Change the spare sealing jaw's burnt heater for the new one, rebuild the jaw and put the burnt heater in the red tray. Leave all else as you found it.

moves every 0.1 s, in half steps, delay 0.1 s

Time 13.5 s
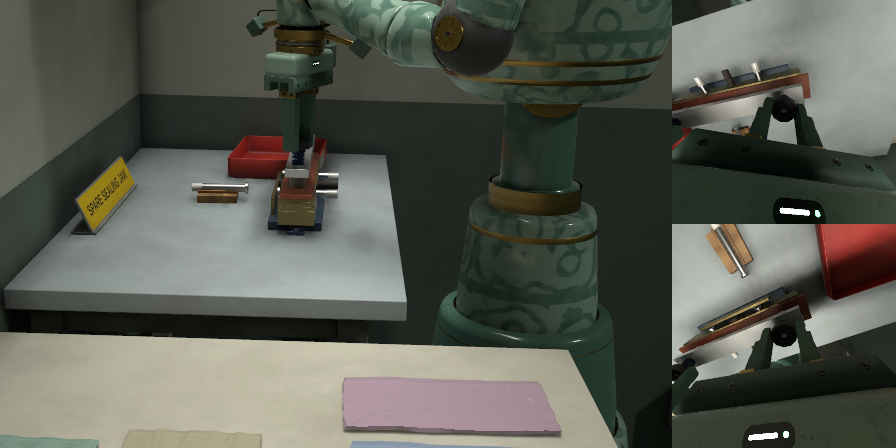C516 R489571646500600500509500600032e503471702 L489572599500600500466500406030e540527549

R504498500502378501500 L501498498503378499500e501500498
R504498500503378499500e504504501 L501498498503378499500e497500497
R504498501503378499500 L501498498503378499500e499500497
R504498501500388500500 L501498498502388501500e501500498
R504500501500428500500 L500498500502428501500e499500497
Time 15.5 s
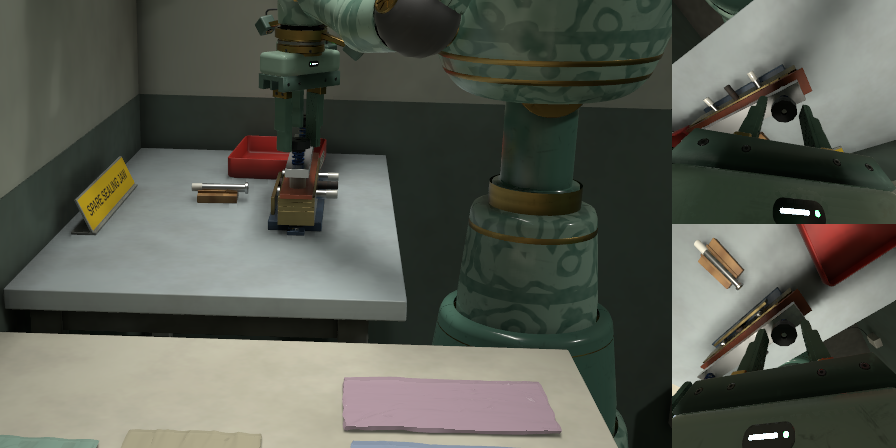C516 R489571646500600500554500584046e507476704 L489571599500600500426500433045e523520535

R500498500500620500500 L500498500500620500500
R500500500500620500500e504506501 L500498500500620500500
R501500498499622502500 L501500498500622500500
R501498498500622500500 L501500498500622500500
R500498500500622500500 L502500501500622500500
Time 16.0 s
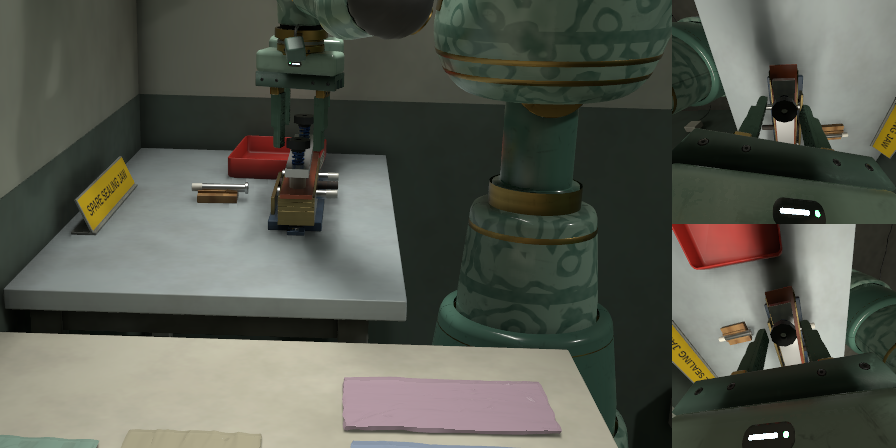C516 R489571646500600500599500489046e509479706 L489571599500600500407500537045e515515531

R500500500500622500500 L502498501500622500500
R500500500499622502500 L500498500500622500500
R502500501499622502500 L500500500502620501500
R502500501500622500500e506506502 L500500500502620501500e489490496
R501498498500620500500 L502500501500622500500
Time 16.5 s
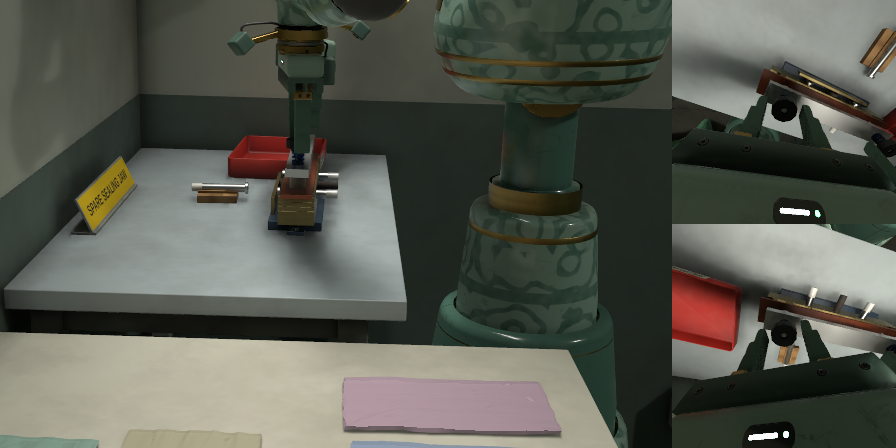C516 R489571646500600500533500406046e512482707 L489572599500600500493500600045e510510530

R501498498500620500500 L502498501500622500500
R500500500499622502500 L501498498500622500500
R500500500499622502500 L500498500502622501500
R500498500499614502500 L500500500502614501500
R502500501500572500500 L500500500500572500500
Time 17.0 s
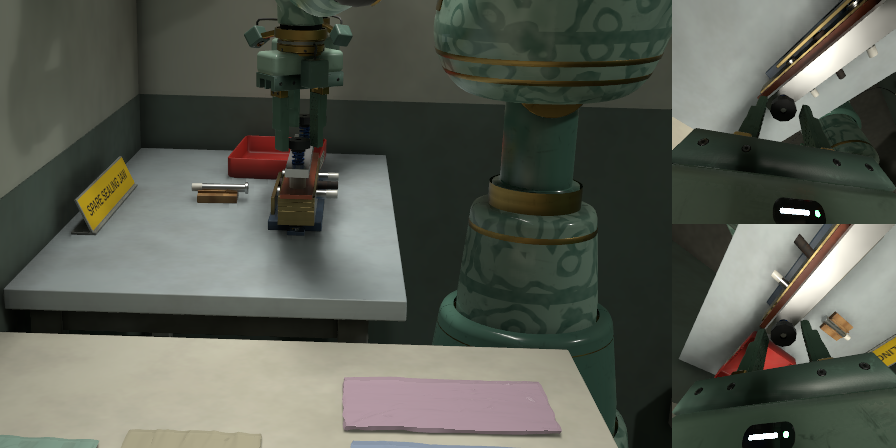C516 R489571646500600500430500429046e513485707 L489571599500600500586500550045e506507529

L501500498500526500500
R503500499500504500500
hold
hold
R500500500500450500476e492490499 L500498500500450500476
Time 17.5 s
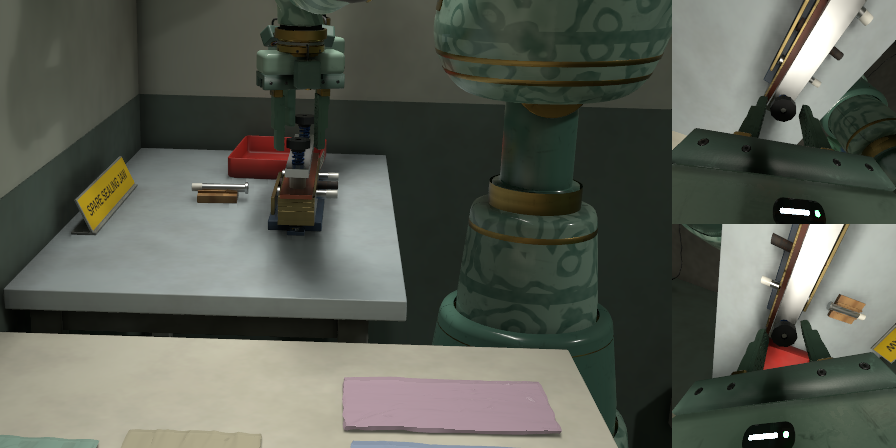C516 R489571646500600500416500446046e514486707 L489571599500600500595500531045e505506529

R500500500500400500500 L500498500500400500500e514514503
R500498500500380500500 L502500501500380500500
R500498500501378498500 L502500501500380500500
R500498500501378498500 L502500501501378498500
R500498500500378500500 L502500501501378498500
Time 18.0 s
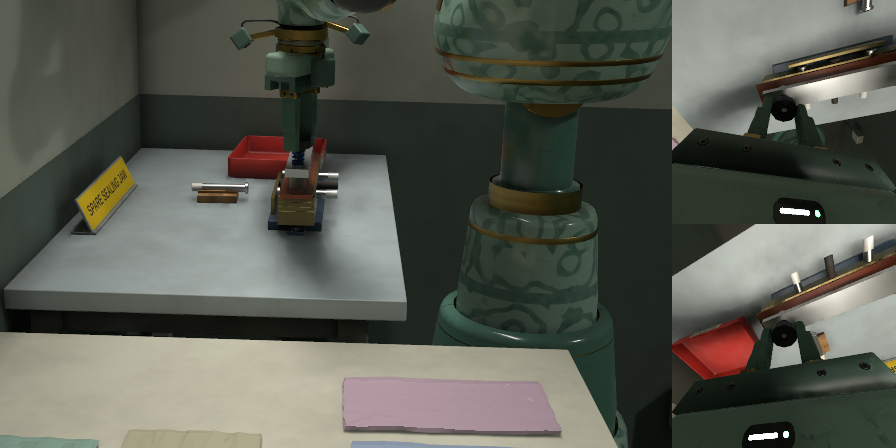C516 R489571646500600500492500400032e512483707 L489571599499600500534500594032e508508529

R500498500500378500500 L502498501501378498500
R501498498502378501500 L500498500501378498500e519518505
R501498498502378501500 L500498500501378498500
R501498498502378501500 L501498498500378500500
R501498498502378501500 L501498498501378498500
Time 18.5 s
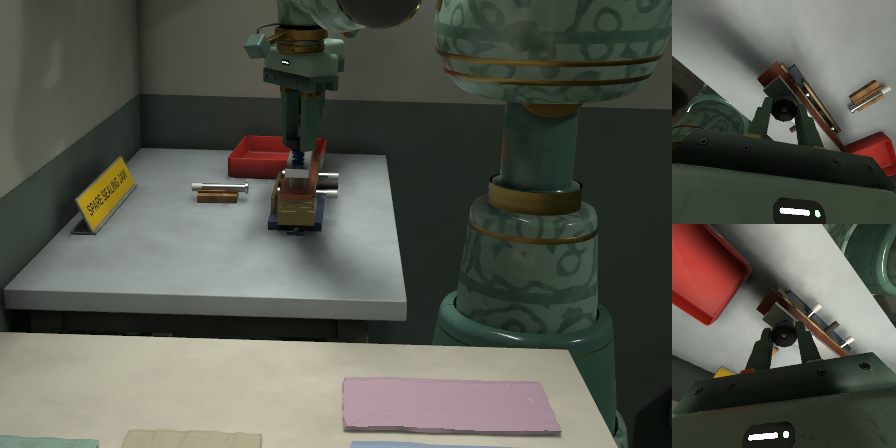C516 R489571646500600499586500449032e511481706 L489571599500600500430500572032e512512530

R501498498502378501500e486484492 L501498498501378498500
R501498498502378501500 L501498498501378498500
R501498498502378501500 L501498498501378498500e527520513
R503498499500378500500 L503498499501378498500
R503498499500378500500 L503498499501378498500
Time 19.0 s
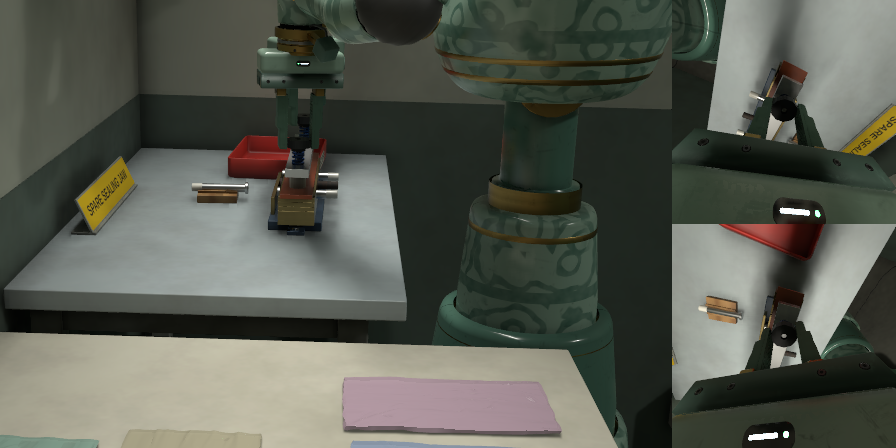C516 R489571646500600500583500555032e508478705 L488571599499600500405499468032e518517532

R503498499500378500500 L503498499501378498500
R503498499500378500500 L503498499501380498500
R503498499502378501500 L503498499503378499500
R503498499502378501500 L503498499503378499500
R503498499501380498500 L503498499503378499500
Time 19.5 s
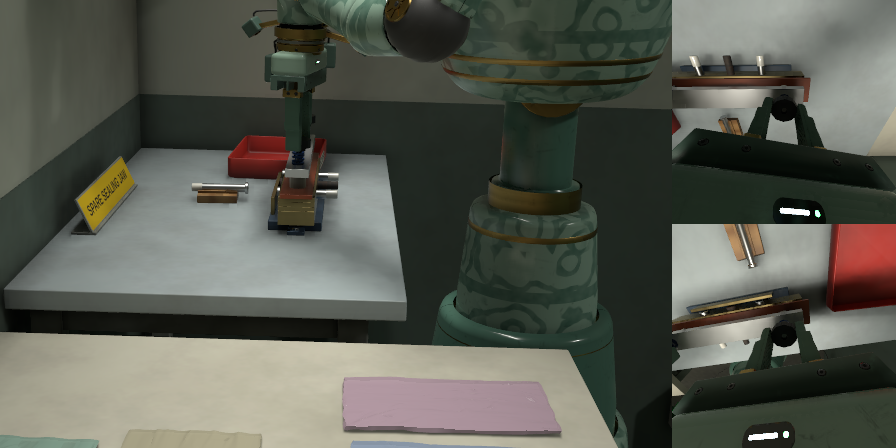C516 R489571646499600500486500599032e506475704 L488571599499600499487499401032e526522537

R504498500503380499500 L503498499503378499500
R504498501503378499500 L502498501503378499500
R502498501502386501500 L502498501503386499500
R502498501502428501500 L502498501502428501500
R502498501500472500500 L502498501502474501500
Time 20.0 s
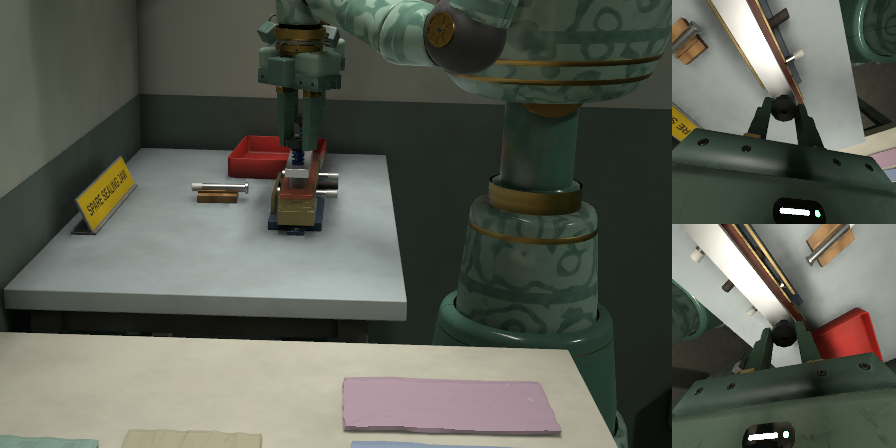C516 R489571646500600499407500537032e504472702 L489571599500600500580500440032e538526546

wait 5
L502496501
hold
hold
R502498501502550501514 L503496503500550500514e477496476
R502498501500600500500 L503496503499600502500
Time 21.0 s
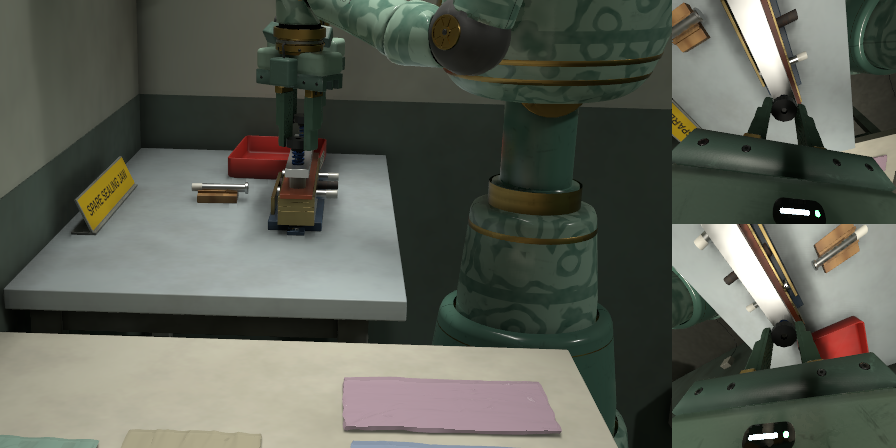C516 R489571646500600500407500536032e503472702 L489571599500600500581500441032e539526548

R502498501500620500500 L504496501501620503500
R500498500500622500500e505506504 L503500499502622501500
R501498498499622502500 L500500500500622500500
R499500497499622502500 L498500499500622500500
R500500500500622500500 L500500500500620500500
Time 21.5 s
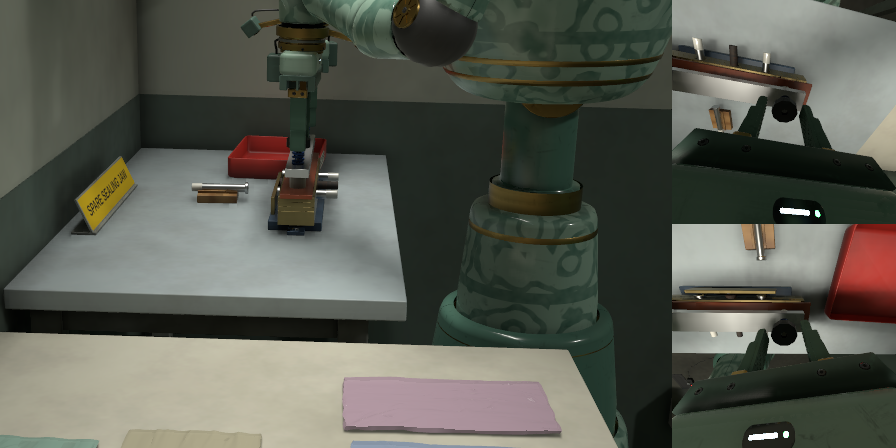C516 R489571646500600500489500599046e505474704 L489571599499600500484500401046e528523538

R502500501500620500500 L503498499500620500500
R500498500500620500500 L503498499500622500500
R501500498500622500500 L501500498500622500500
R500500500500622500500 L500500500500622500500
R502500501500622500500e506506502 L500500500500622500500
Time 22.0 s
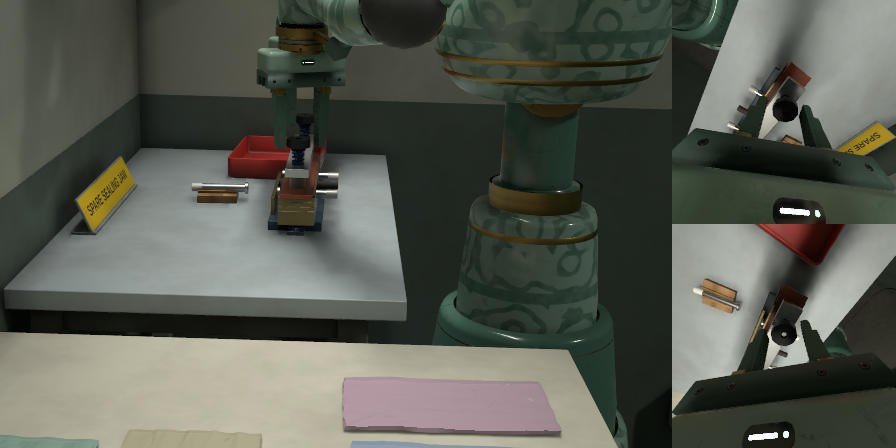C516 R489571646500600500585500553046e508478705 L489571599500600500404500471046e519518533

R500498500500622500500 L500498500499620502500
R500498500502622501500 L500498500499620502500
R502500501502622501500 L502500501500622500500
R503500499499620502500 L500500500500622500500
R500498500499620502500 L500498500500622500500e485488494
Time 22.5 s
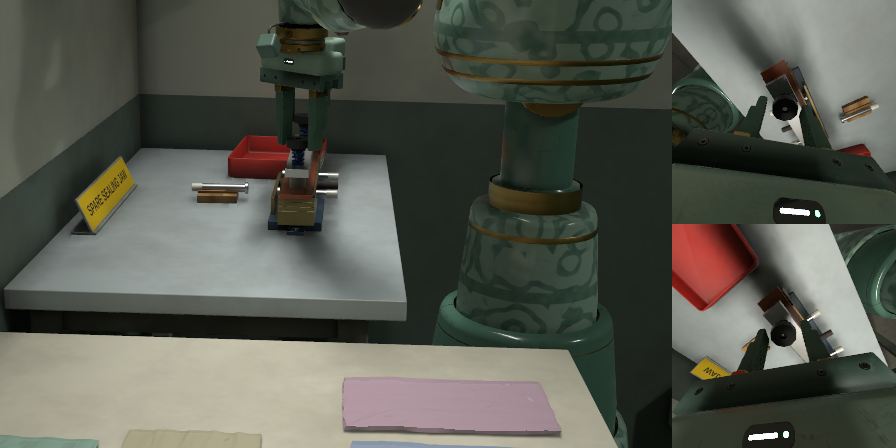C516 R489571646500600500585500447046e510480706 L489571599500600500432500574046e512513531

R500500500499622502500 L501498498500622500500
R501500498500622500500 L503500499500622500500
R501500498500622500500e504506501 L502500501502622501500
R500498500499622502500 L500498500502620501500
R500498500499622502500 L500498500500620500500
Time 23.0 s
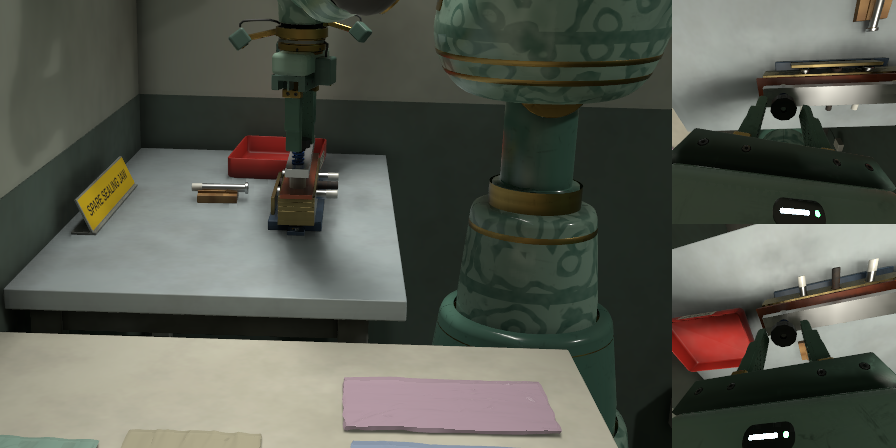C516 R489571646500600500489500401046e512483707 L489571599500600500537500593046e508509529

R502500501499622502500 L500500500500622500500
R502500501499612502500 L500500500500614500500
R500500500500572500500 L502500501502572501500
L500498500502528501500
L501498498500504500500
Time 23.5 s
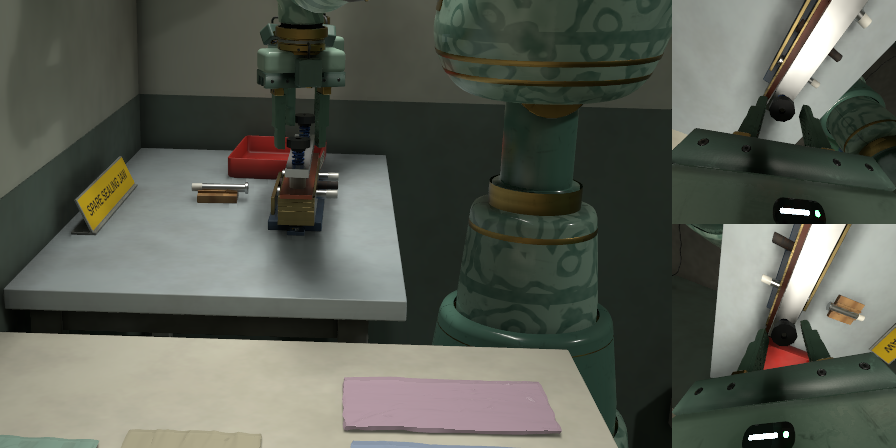C516 R489571646500600500416500445046e514486707 L489571599500600500595500531046e505505529

R503498499
hold
hold
R500500500 L500500500
R500500500500474500476e496492500 L500500500500474500476e508508501
R500500500500426500500 L500500500500426500500
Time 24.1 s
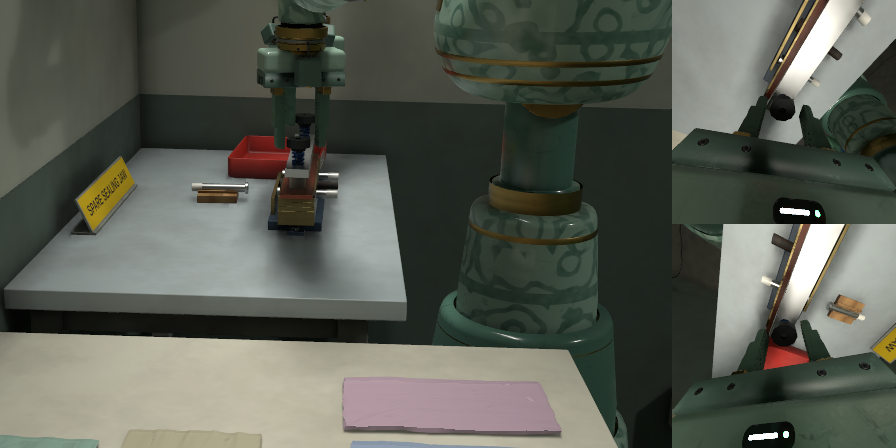C516 R489571646500600500416500445046e514486707 L489571599500600500595500531046e505505529

R500498500500392500500 L502500501500390500500
R500498500500380500500 L504498501501380498500
R500498500500378500500 L504498501501378498500
R500498500501378498500 L504498501501378498500e518516505
R500498500501378498500 L504498501501378498500
